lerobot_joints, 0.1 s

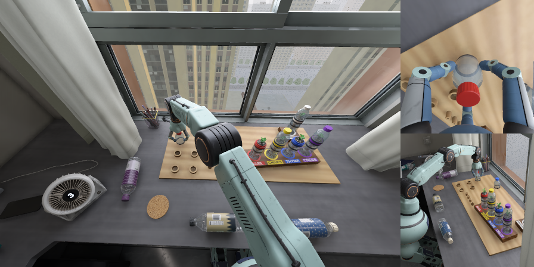R joints -30 58 42 -6 69 86, 579 347 69, 3 2 -100, 58 -81 1, 51, tips 0 -33 147, 29 17 146, -29 17 146. Torso joints 204. Base. Camera 55 212 691, 67 1 -74, 2 -100 0
{"j1.pos": -30.1, "j2.pos": 58.1, "j3.pos": 42.2, "j4.pos": -5.7, "j5.pos": 68.7, "j6.pos": 86.1, "grip.pos": 36, "thumb_x.pos": 0.0, "thumb_y.pos": -33.2, "thumb_z.pos": 146.6, "index_x.pos": 29.4, "index_y.pos": 17.0, "index_z.pos": 146.4, "middle_x.pos": -29.2, "middle_y.pos": 17.0, "middle_z.pos": 146.3, "t1.pos": 204.1, "forward.pos": 0.0, "left.pos": 0.0, "turn_left.pos": 0.0}

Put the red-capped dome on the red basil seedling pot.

{"j1.pos": -28.9, "j2.pos": 51.6, "j3.pos": 49.0, "j4.pos": -5.5, "j5.pos": 68.3, "j6.pos": 85.0, "grip.pos": 26, "thumb_x.pos": 0.0, "thumb_y.pos": -28.9, "thumb_z.pos": 145.6, "index_x.pos": 23.3, "index_y.pos": 13.6, "index_z.pos": 144.8, "middle_x.pos": -23.1, "middle_y.pos": 13.6, "middle_z.pos": 144.8, "t1.pos": 204.2, "forward.pos": 0.0, "left.pos": 0.0, "turn_left.pos": 0.0}
